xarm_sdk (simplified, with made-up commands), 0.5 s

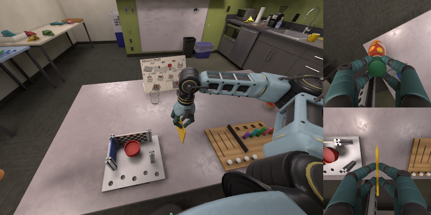R 381 -256 1005, 0 -1 -100, -26 -97 1, 0, tips 19 -7 130, 19 8 131, -19 8 131, -19 -7 131. L 491 470 1146, 0 0 -100, 74 -67 0, 16, tips 19 16 130, 19 -16 130, -19 -13 130, -19 12 130. Base. Camera 128 -34 1425, 64 -31 -71, -43 -90 0
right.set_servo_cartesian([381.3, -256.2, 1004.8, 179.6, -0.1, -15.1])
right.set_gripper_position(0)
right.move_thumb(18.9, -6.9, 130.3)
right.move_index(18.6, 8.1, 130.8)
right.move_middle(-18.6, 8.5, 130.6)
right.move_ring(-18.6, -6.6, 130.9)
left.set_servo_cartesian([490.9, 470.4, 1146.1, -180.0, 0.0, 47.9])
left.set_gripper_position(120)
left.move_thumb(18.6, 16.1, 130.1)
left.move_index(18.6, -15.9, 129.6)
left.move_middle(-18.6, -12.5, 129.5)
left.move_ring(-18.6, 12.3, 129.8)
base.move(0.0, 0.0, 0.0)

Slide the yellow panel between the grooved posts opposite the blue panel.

right.set_servo_cartesian([419.7, -125.6, 1015.1, 180.1, -0.1, -15.1])
right.move_thumb(18.9, 7.2, 122.9)
right.move_index(18.6, -14.3, 117.3)
right.move_middle(-18.6, -14.3, 116.9)
right.move_ring(-18.6, 16.2, 117.2)
left.set_servo_cartesian([490.6, 470.7, 1147.9, -180.0, 0.1, 47.9])
left.set_gripper_position(3)
left.move_thumb(17.4, -8.8, 117.2)
left.move_index(24.6, 20.1, 105.1)
left.move_middle(-11.6, 15.5, 112.5)
left.move_ring(-11.6, -16.7, 112.8)
base.move(-0.1, 0.2, 0.0)
